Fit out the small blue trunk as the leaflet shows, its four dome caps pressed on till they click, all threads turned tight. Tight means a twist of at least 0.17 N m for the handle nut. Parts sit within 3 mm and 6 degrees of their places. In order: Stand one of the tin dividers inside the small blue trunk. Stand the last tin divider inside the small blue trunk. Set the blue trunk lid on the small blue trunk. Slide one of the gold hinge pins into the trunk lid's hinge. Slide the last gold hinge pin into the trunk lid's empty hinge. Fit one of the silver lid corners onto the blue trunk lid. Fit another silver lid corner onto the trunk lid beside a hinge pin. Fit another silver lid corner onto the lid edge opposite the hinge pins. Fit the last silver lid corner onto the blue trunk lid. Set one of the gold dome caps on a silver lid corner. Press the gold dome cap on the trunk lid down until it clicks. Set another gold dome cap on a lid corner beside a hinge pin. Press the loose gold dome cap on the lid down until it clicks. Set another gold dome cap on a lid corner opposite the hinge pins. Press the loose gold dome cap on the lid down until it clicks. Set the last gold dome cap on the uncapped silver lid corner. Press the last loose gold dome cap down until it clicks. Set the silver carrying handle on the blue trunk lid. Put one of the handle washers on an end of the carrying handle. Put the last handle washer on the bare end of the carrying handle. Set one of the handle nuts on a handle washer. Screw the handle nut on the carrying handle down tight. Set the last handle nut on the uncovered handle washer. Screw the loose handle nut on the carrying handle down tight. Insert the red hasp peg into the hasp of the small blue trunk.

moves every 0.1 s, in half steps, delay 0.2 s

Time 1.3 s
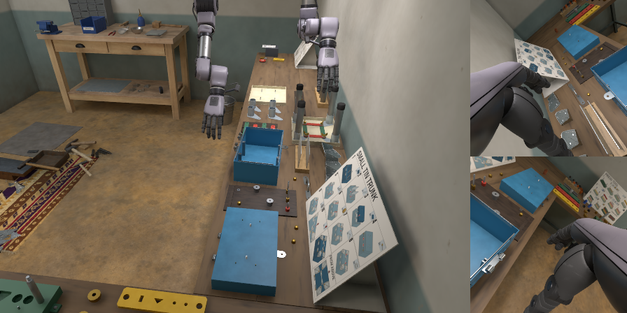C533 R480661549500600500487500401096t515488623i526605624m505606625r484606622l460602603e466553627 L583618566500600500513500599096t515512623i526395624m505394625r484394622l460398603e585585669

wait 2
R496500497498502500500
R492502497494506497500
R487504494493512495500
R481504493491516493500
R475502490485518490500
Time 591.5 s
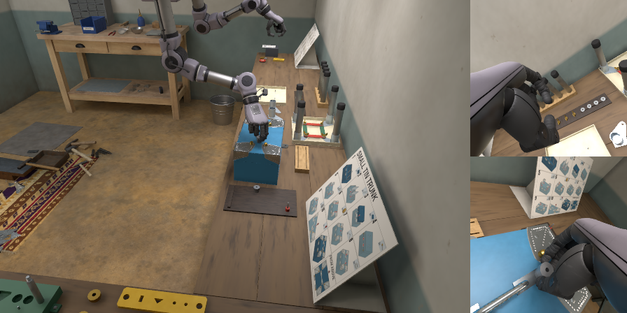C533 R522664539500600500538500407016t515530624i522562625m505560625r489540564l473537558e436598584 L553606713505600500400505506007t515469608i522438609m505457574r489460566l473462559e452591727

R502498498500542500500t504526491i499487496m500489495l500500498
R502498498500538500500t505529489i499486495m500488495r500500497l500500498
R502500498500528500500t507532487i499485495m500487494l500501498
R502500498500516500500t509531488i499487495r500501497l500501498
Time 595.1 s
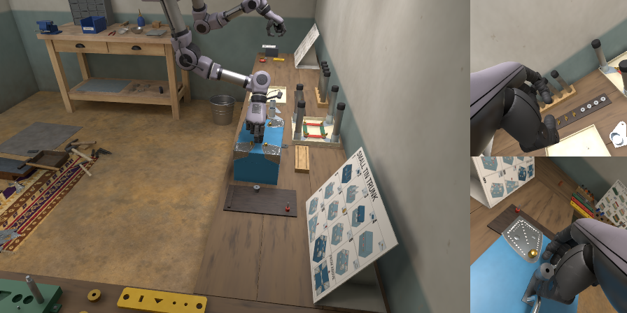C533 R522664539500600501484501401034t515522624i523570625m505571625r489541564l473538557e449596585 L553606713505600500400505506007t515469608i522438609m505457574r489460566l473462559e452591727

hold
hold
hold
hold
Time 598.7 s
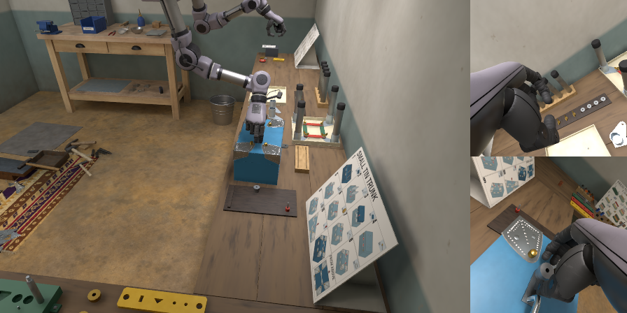C533 R522664539500600501484501401033t515523624i523570625m505571626r489540566l473538559e449596585 L553606713505600500400505506007t515469608i522438609m505457574r489460566l473462559e452591727

hold
hold
hold
hold
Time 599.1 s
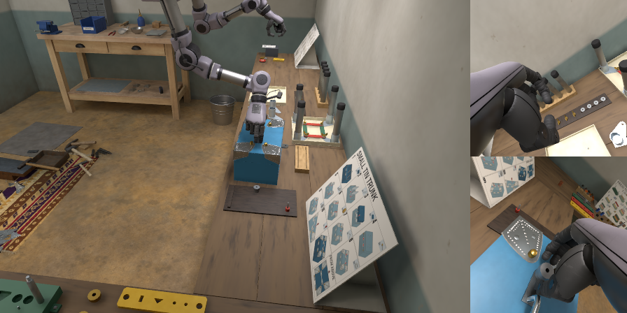C533 R522664539500600501484501401033t515523624i523570625m505571626r489540566l473538559e449596585 L553606713505600500400505506007t515469608i522438609m505457574r489460566l473462559e452591727

hold
hold
R500466500t500499500i500502500m500501500
R498436498500496500500
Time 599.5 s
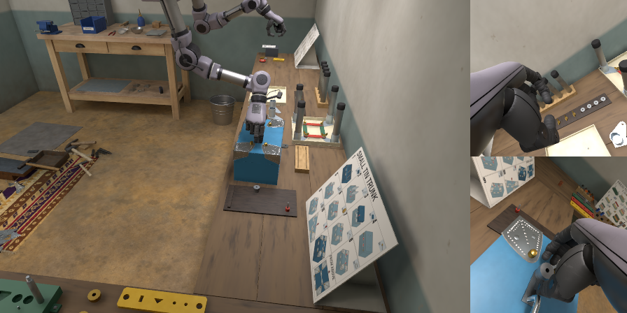C533 R522664539500600501484501401033t515523624i523570625m505571626r489540566l473538559e449596585 L553606713505600500400505506007t515469608i522438609m505457574r489460566l473462559e452591727

R494440489500480500500
R489464479500462500500
R484474472500452500500
R484478470498448500500
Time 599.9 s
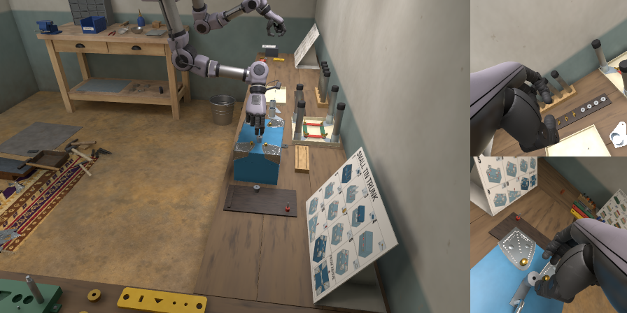C533 R521652536500600501498501400035t515522624i523572625m505572626r489540566l473538559e443597584 L553606713505600500400505506007t515469608i522438609m505457574r489460566l473462559e452591728

R486480472498448498500
R486482472500450498500
R484482470500450500500
R484480470500448500500
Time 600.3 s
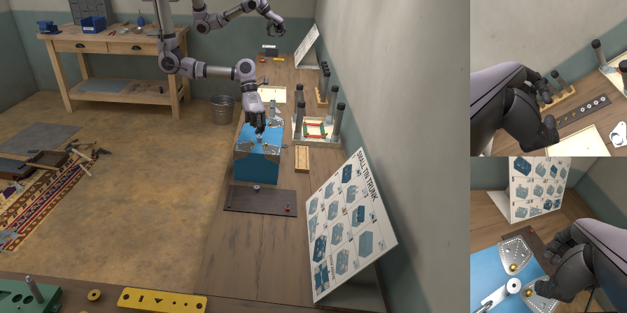C533 R518648530500600500537500407035t515522624i523572625m505572626r489540566l473538559e430598577 L553606713505600500400505506007t515469608i522438609m505457574r489460566l473462559e452591728

R484480472502448500500
R484480472502450500500
R489484477500458498500
R492490485500470498500
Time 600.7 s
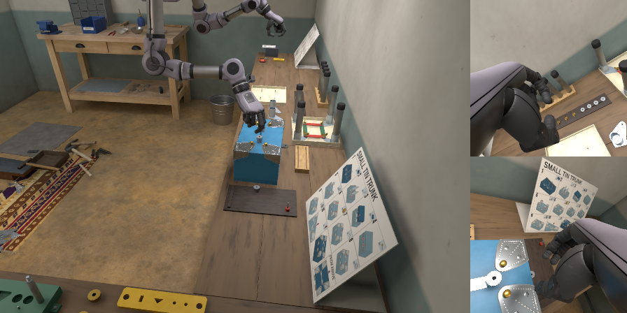C533 R514644524500600501569501428035t515522624i523572625m505572626r489540566l473538559e418595562 L553606713505600499400505506007t515469608i522438609m505457574r489460566l473462559e452591728

R495494493
R497498496500496500500
hold
hold
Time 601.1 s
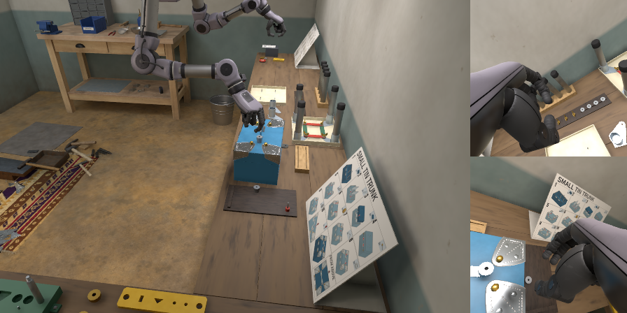C533 R513642522501600500579500439035t515522624i523572625m505572626r489540566l473538559e414593556 L553606713505600500400505506007t515469608i522438609m505457574r489460566l473462559e452591728

B501499500
B507493501
B518484501
B527476502
R505496495 B528475502
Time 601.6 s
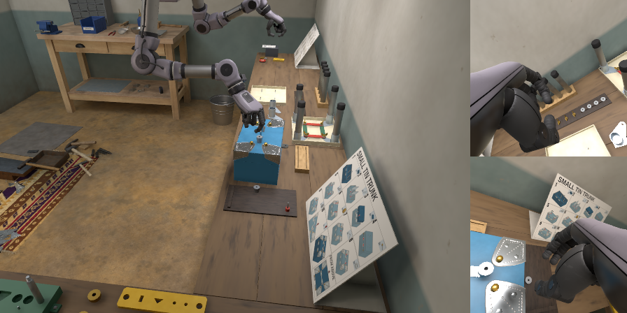C533 R514643520500600500579500439035t515522624i523572625m505572626r489540566l473538559e417593552 L554606711505600500400505505007t515469608i522438609m505457574r489460566l473462559e455591724

B521481502
hold
hold
hold
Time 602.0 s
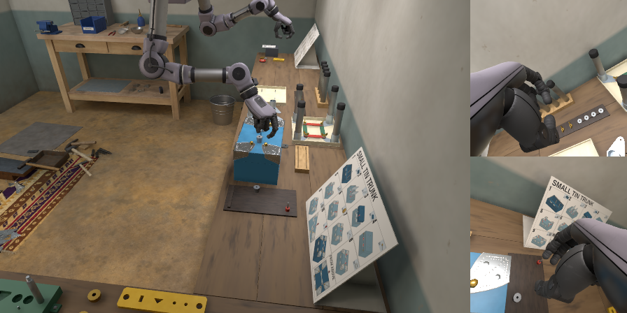C533 R525642509501600500579499439035t515522624i523572625m505572626r489540566l473538559e425593543 L563606700505600500400505505007t515469608i522438609m505457574r489460566l473462559e463591715

hold
hold
hold
R500502500 L500502500
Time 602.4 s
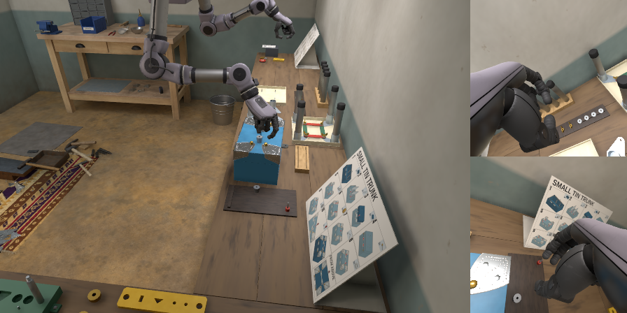C533 R524642510501600500579500439035t515522624i523572625m505572626r489540566l473538559e425593543 L563606701505600500400505505007t515469608i522438609m505457574r489460566l473462559e462591715

R500512500e500512500 L500512500e500512500
R500528500e500528500 L500528500e500528500
R500540500e500540500 L500540500e500540500
R500540500e500542500 L500540500e500542500
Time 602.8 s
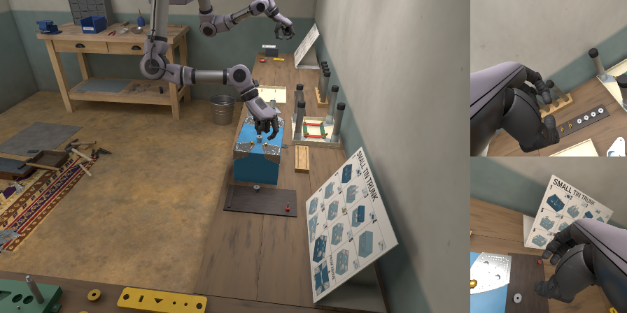C533 R524645510500600500579500439035t515522624i523572625m505572626r489540566l473538559e425595544 L563609701505600500400505505007t515469608i522438609m505457574r489460566l473462559e462594715

R500532500e500536498 L500532500e500536502
R500516500e500518498 L500516500e500518502
hold
R500500500
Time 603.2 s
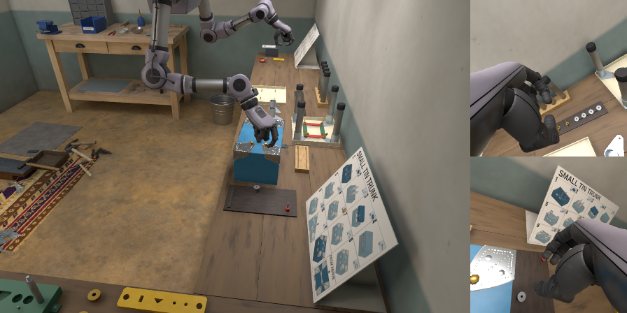C533 R524652510501600500579500439035t515522624i523572625m505572626r489540566l473538559e425603543 L563616701505600500400505505007t515469608i522438609m505457574r489460566l473462559e462601715

hold
hold
R497526494500488500500
R494554487500474500500
R489580477500462500500
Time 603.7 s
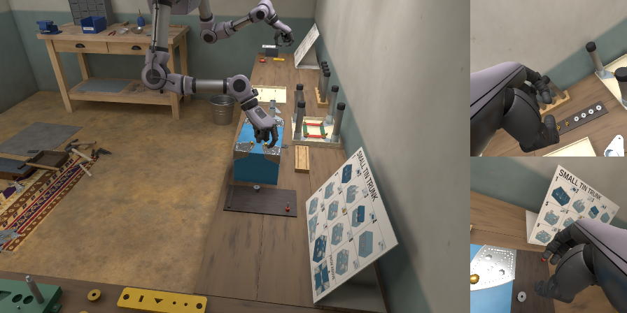C533 R524654510501600500581500442035t515522624i523572625m505572626r489540566l473538559e424602543 L563616701505600500400505505007t515469608i522438609m505457574r489460566l473462559e462601715

R486596474500454500500
R484604472500450500500
R486604472500452498500
R491590479500468498500
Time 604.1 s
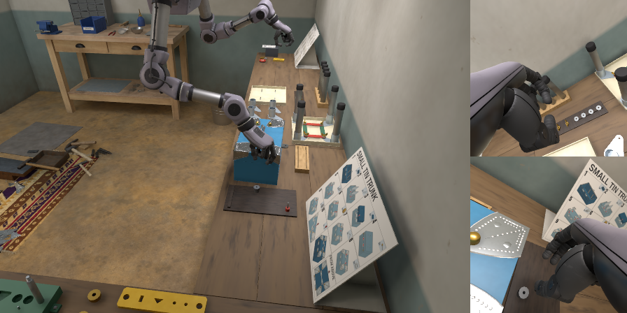C533 R521674504499600500596501471035t515522624i523572625m505572626r489540566l473538559e426601538 L563616701505600500400505505007t515469608i522438609m505457574r489460566l473462559e462601715

R494574489498484498500
R498542498
R500516500500498500500
hold
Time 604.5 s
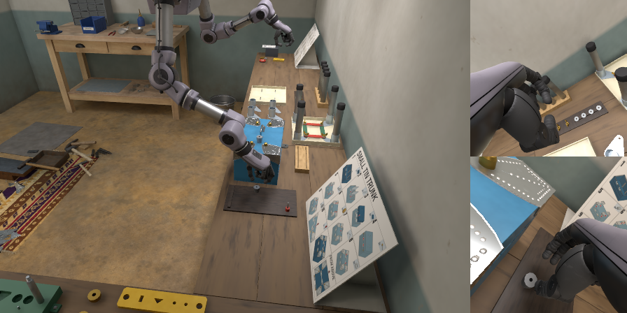C533 R520690502501600500599499487035t515522624i523572625m505572626r489540566l473538559e434601537 L563616701505600500400505505007t515469608i522438609m505457574r489460566l473462559e462601715

hold
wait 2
R498500500
R498502502
hold
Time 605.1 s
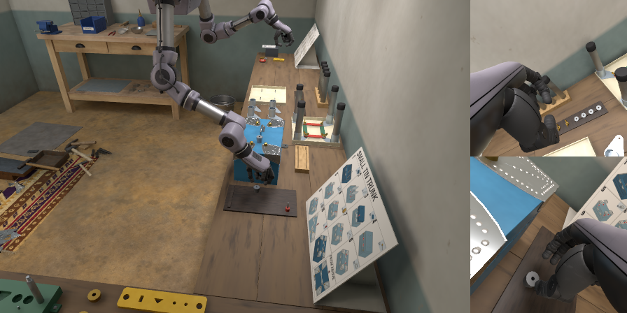C533 R520690501500600500599500487035t515522624i523572625m505572626r489540566l473538559e434601537 L563616701505600500400505505007t515469608i522438609m505457574r489460566l473462559e462601715

hold
hold
hold
R496510503
R493520505
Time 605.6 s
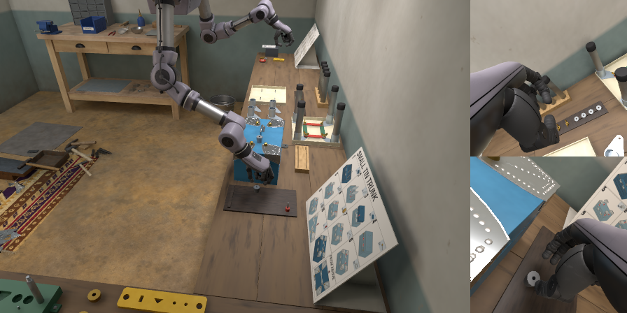C533 R520690502500600500599500487035t515522624i523572625m505572626r489540566l473538559e434601538 L563616701505600500400505505007t515469608i522438609m505457574r489460566l473462559e462601715

R493526505
R496526501
R500522498
R500520500
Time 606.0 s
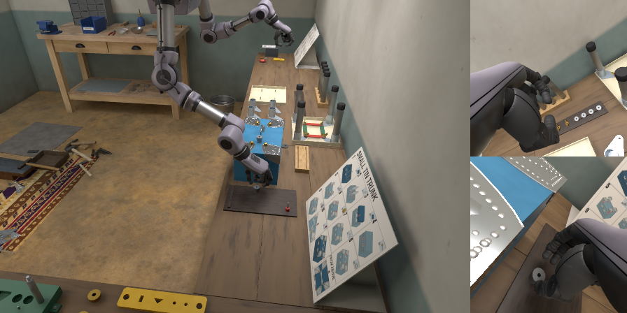C533 R519694503500600500599500487035t515522624i523572625m505572626r489540566l473538559e437602539 L563616701505600500400505505007t515469608i522438609m505457574r489460566l473462559e462601715

R500518502
R500512500
hold
R500502500
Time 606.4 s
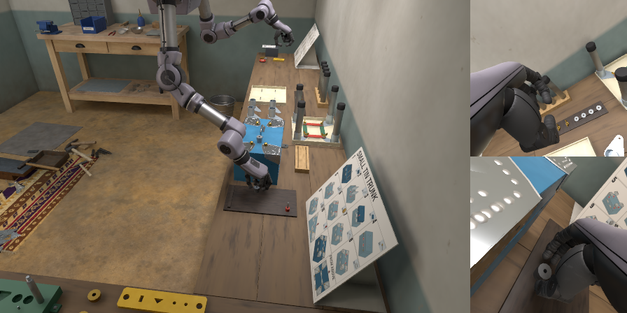C533 R519699503500600500599500487035t515522624i523572625m505572626r489540566l473538559e440602539 L563616701505600500400505505007t515469608i522438609m505457574r489460566l473462559e462601715

hold
hold
Rt500502500i500498500m500498500
Rt500505500i500495500m500494500
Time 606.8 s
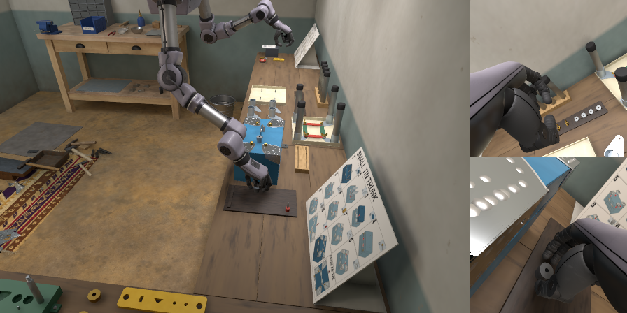C533 R519699503501600500599500487035t515522624i523572625m505572626r489540566l473538559e440602540 L563616701505600500400505505007t515469608i522438609m505457574r489460566l473462559e462601715

hold
Rt500504500i500495500m500494500
Rt500504500i500495500m500494500
Rt500504500i500495500m500494500
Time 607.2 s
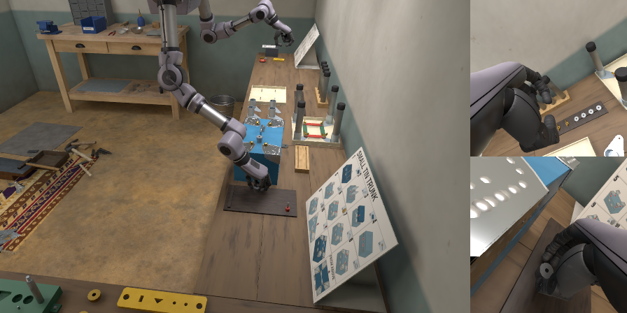C533 R519699503500600500599500487025t515526624i522567625m505566626r489540566l473538559e440602540 L563616701505600500400505505007t515469608i522438609m505457574r489460566l473462559e462601715

Rt500504500i500495500m500494500
Rt500499500i500495500m500499499
Rt500502500i500499500m500497499
Rt501509498i500497499m500495498r500500499l500500499
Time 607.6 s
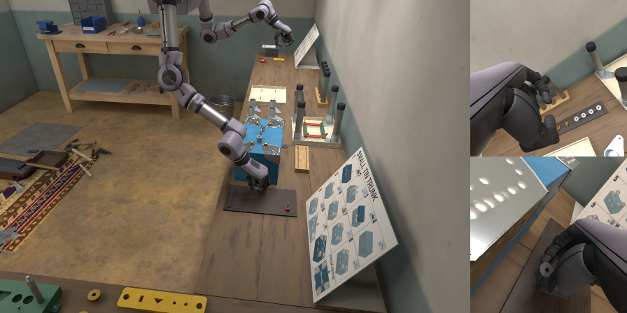C533 R519699502501600500599499487019t515527625i522562626m505561626r489540566l473538559e440602540 L563616701505600500400505505007t515469608i522438609m505457574r489460566l473462559e462601715

Rt502516496i500496498m500493497r500500497l500500497
Ri500495498
Rt501514496i500494498m500492497r500500497l500500498
Rr500500497l500500498
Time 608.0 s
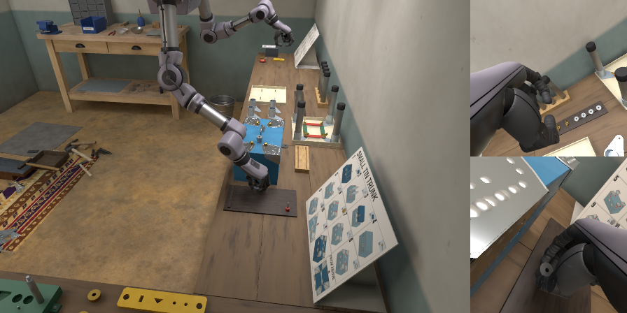C533 R519699502500600500599500487017t515529624i522561625m505561626r489541564l473538557e440602540 L563616701505600500400505505007t515469608i522438609m505457574r489460566l473462559e462601715

Rl500500498
Rr500500497l500500498
hold
R500496500r500501497l500501498
R500476500
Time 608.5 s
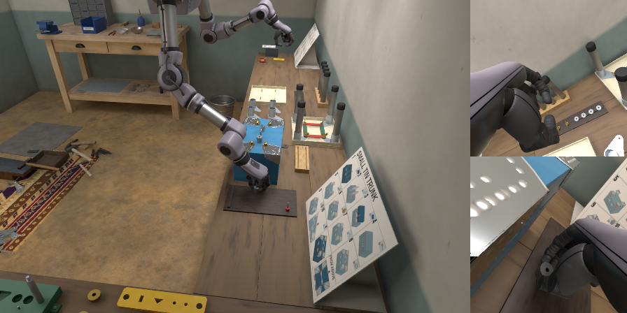C533 R519699502500600500599500487017t515529624i522561625m505561626r489541560l473538554e440602540 L563616701505600500400505505007t515469608i522438609m505457574r489460566l473462559e462601715

R500452500500498502500
R498424500500492500500r500501498l500501498
R499400504500482500500t500514496
R495390511500466500500t501516495i499493498m500491496
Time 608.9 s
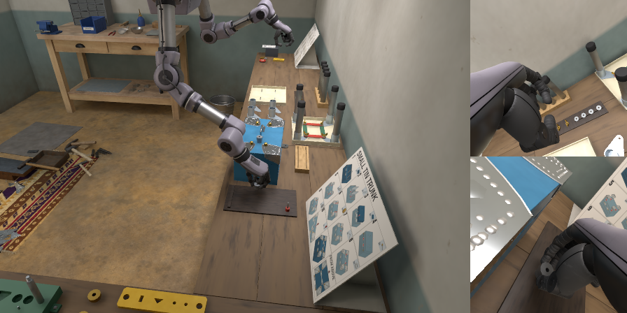C533 R519692503500600500599500488017t515529624i522561625m505561626r488542558l473539553e432601537 L563616701505600500400505505007t515469608i522438609m505457574r489460566l473462559e462601715

R496392519502452500500t501517495i499492498m500490496r500501499l500501499
R495402521502444500500t501518494m500489495
R495408523502442500500
R495418523502442502500
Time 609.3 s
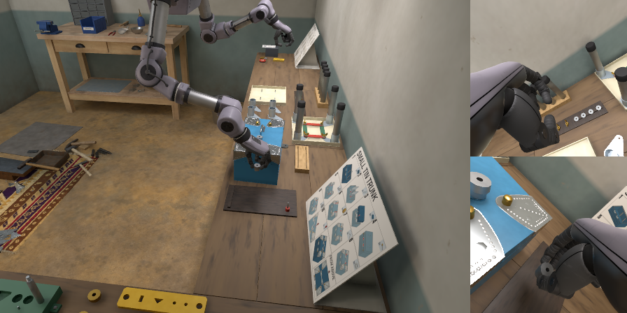C533 R518669505500600499599500516017t515530624i522561625m505561626r488543556l472540551e421592523 L563616701505600499400505505007t515469608i522438609m505457574r489460566l473462559e462601715

R495434523502442502500
R497448523502442500500
R497460521502442500500
R495474521502442502500
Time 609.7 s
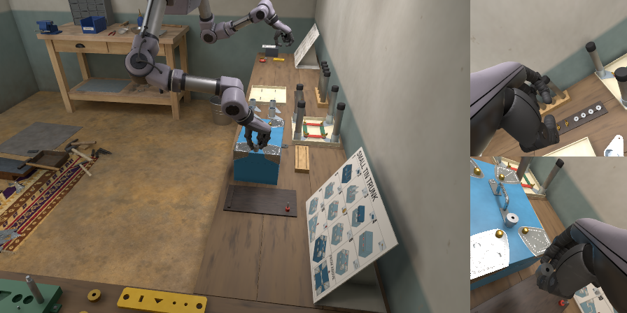C533 R516653511500600499583501556016t514530624i522561625m505561626r488543556l472540550e422581510 L563616701505600500400505505007t515469608i522438609m505457574r489460566l473462559e462601715

R497484521502442502500
R498496516502454500500
R498502512502466500500
R499504506502482500500
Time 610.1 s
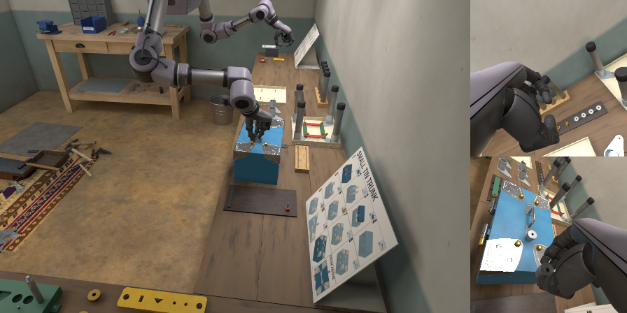C533 R515648515500600499553501585016t514530624i522561625m505561626r488543556l472540550e429582510 L563616701505600500400505505007t515469608i522438609m505457574r489460566l473462559e462601715

hold
hold
hold
B499503500
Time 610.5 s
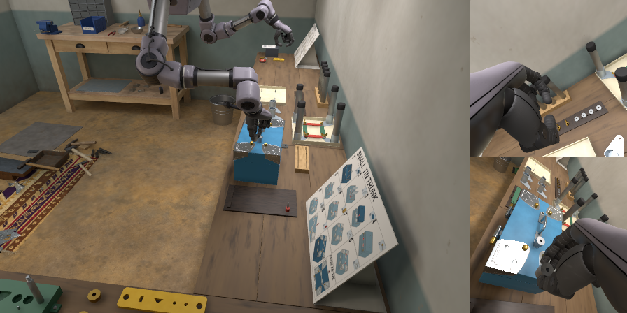C533 R515648516500600500543500590016t514530624i522561625m505561626r488543556l472540550e431583511 L563616701505600500400505505007t515469608i522438609m505457574r489460566l473462559e462601715

B497513500
B493527500
Rt502518495i499492497 B490540500
B488549499
B486557499
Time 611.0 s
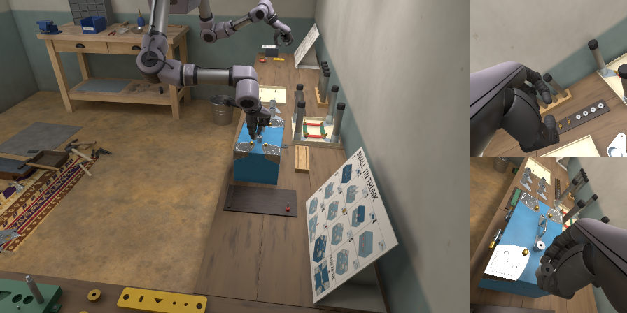C533 R514648524500600500543500590016t514530624i522561625m505561626r488543556l472540550e429583521 L562616709505600500400505505007t515469608i522438609m505457574r489460566l473462559e461601726

B486558499
B486558500
B487553500
B489544500
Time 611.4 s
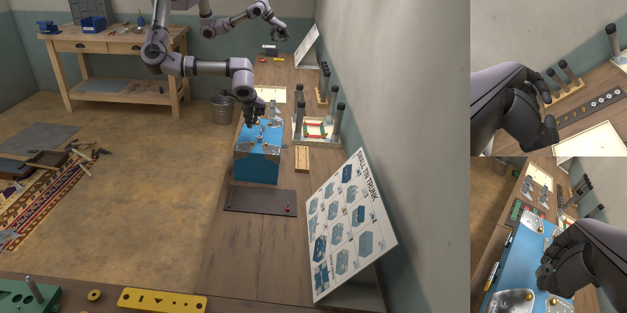C533 R511648549500600500544500590016t514529624i522560625m505561626r488543556l472540550e426583547 L559616734505600500400505505007t515469608i522438609m505457574r489460566l473462559e458601751

R499498496 B491533499
B495520499
hold
hold
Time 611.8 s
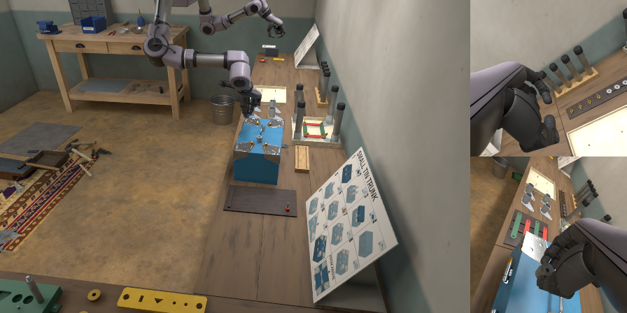C533 R509649567500600500544500590016t514529624i522560625m505561626r488543556l472540550e424583563 L557616752505600500400505505007t515469608i522438609m505457574r489460566l473462559e457601767

hold
hold
hold
hold
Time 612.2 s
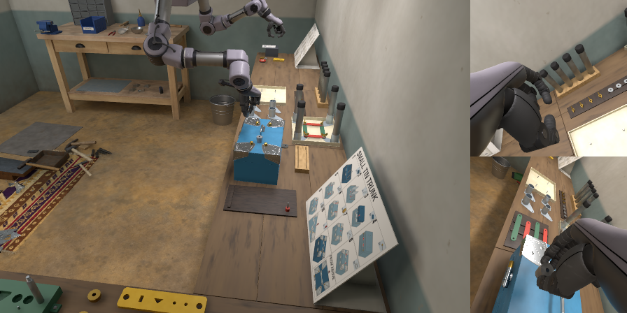C533 R509648567500600500544500590016t514529624i522560625m505561626r488543556l472540550e424583562 L557616752505600500400505505007t515469608i522438609m505457574r489460566l473462559e457601767

R516488502500488500500
R535478505500476500500
R553478507500462500500
R562488508498454500500t503516496i500494498m500491497
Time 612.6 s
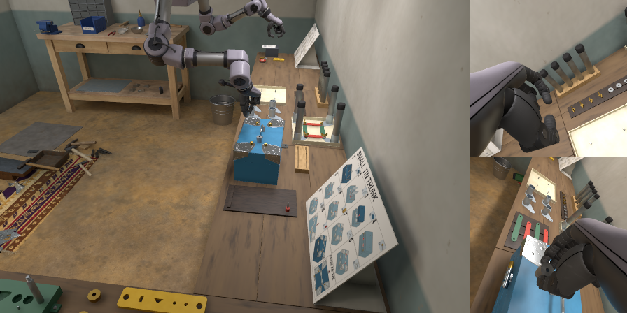C533 R511647568501600500538500592016t514529624i522560625m505561626r488543556l472540550e430586564 L557616752505600500400505505007t515469608i522438609m505457574r489460566l473462559e457601767

R570504508498452500500t503517495i499493498m500490496
R570522510500450500500t503518495i499492498
R558538512500454502500t502518494i499492497
R542550510498464502500
